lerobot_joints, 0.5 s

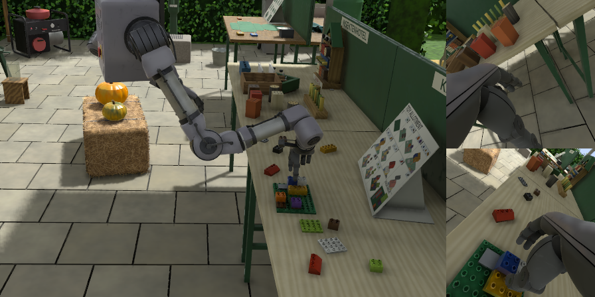R joints 22 19 87 54 -95 -64, 522 -295 67, -1 1 -100, 34 94 1, 54, tips 15 13 124, 24 81 125, 5 81 125, -11 41 61, -27 39 56. L joints -39 59 111 24 -30 37, 344 484 25, 0 0 -100, -100 0 0, 96, tips 15 12 123, 26 -105 124, 5 -106 125, -16 -106 122, -40 -102 103. Torso joints 490. Base. Camera -201 -1657 819, 29 87 -40, 95 -30 4
{"right_j1.pos": 22.0, "right_j2.pos": 18.8, "right_j3.pos": 86.9, "right_j4.pos": 53.8, "right_j5.pos": -94.7, "right_j6.pos": -63.6, "right_grip.pos": 56, "right_thumb_x.pos": 14.5, "right_thumb_y.pos": 12.8, "right_thumb_z.pos": 124.0, "right_index_x.pos": 23.6, "right_index_y.pos": 81.5, "right_index_z.pos": 125.1, "right_middle_x.pos": 5.0, "right_middle_y.pos": 81.3, "right_middle_z.pos": 125.0, "right_ring_x.pos": -11.5, "right_ring_y.pos": 40.9, "right_ring_z.pos": 61.3, "right_little_x.pos": -27.3, "right_little_y.pos": 38.5, "right_little_z.pos": 56.0, "left_j1.pos": -39.3, "left_j2.pos": 58.9, "left_j3.pos": 110.6, "left_j4.pos": 24.0, "left_j5.pos": -30.0, "left_j6.pos": 37.1, "left_grip.pos": 100, "left_thumb_x.pos": 15.0, "left_thumb_y.pos": 12.0, "left_thumb_z.pos": 123.1, "left_index_x.pos": 25.9, "left_index_y.pos": -105.4, "left_index_z.pos": 124.4, "left_middle_x.pos": 5.0, "left_middle_y.pos": -106.2, "left_middle_z.pos": 125.3, "left_ring_x.pos": -16.1, "left_ring_y.pos": -106.3, "left_ring_z.pos": 121.7, "left_little_x.pos": -39.7, "left_little_y.pos": -102.0, "left_little_z.pos": 103.2, "t1.pos": 489.9, "forward.pos": 0.0, "left.pos": 0.0, "turn_left.pos": 0.0}

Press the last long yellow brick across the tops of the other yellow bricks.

{"right_j1.pos": 22.4, "right_j2.pos": 15.1, "right_j3.pos": 88.5, "right_j4.pos": 43.7, "right_j5.pos": -86.7, "right_j6.pos": -47.7, "right_grip.pos": 73, "right_thumb_x.pos": 14.5, "right_thumb_y.pos": 4.3, "right_thumb_z.pos": 124.0, "right_index_x.pos": 24.3, "right_index_y.pos": 89.1, "right_index_z.pos": 125.1, "right_middle_x.pos": 5.0, "right_middle_y.pos": 89.7, "right_middle_z.pos": 125.0, "right_ring_x.pos": -11.4, "right_ring_y.pos": 39.7, "right_ring_z.pos": 66.2, "right_little_x.pos": -27.4, "right_little_y.pos": 37.9, "right_little_z.pos": 58.8, "left_j1.pos": -39.3, "left_j2.pos": 58.8, "left_j3.pos": 110.6, "left_j4.pos": 24.0, "left_j5.pos": -30.0, "left_j6.pos": 37.0, "left_grip.pos": 100, "left_thumb_x.pos": 15.0, "left_thumb_y.pos": 11.9, "left_thumb_z.pos": 123.1, "left_index_x.pos": 25.9, "left_index_y.pos": -105.4, "left_index_z.pos": 124.4, "left_middle_x.pos": 5.0, "left_middle_y.pos": -106.2, "left_middle_z.pos": 125.3, "left_ring_x.pos": -16.1, "left_ring_y.pos": -106.3, "left_ring_z.pos": 121.7, "left_little_x.pos": -39.7, "left_little_y.pos": -102.0, "left_little_z.pos": 103.2, "t1.pos": 489.9, "forward.pos": 0.0, "left.pos": 0.1, "turn_left.pos": 0.0}
